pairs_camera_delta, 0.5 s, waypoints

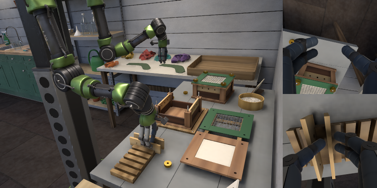R 35 193 827, 6 94 34, -52 32 -79, 14, tips 0 -16 146, 12 15 147, -12 15 146. L 150 -228 1368, 10 91 40, 38 -41 83, 41, tips 0 30 145, 12 -29 146, -12 -29 146. Base. Camera 565, -10 -91 -40

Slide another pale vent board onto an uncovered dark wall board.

R: position x=-1 y=+0 z=+0 rotation rx=+0.1 ry=-0.2 rz=+0.6 grip=-14 thumb thumb_x=+0 thumb_y=+7 thumb_z=+0 index index_x=+0 index_y=-8 index_z=+0 middle middle_x=+0 middle_y=-6 middle_z=+0 | L: position x=+0 y=+0 z=+0 rotation rx=+0.4 ry=+0.4 rz=+0.1 thumb thumb_x=+0 thumb_y=+0 thumb_z=+0 index index_x=+0 index_y=+0 index_z=+0 middle middle_x=+0 middle_y=+0 middle_z=+0 | base forward=+0 left=+0 turn_left=+0.0
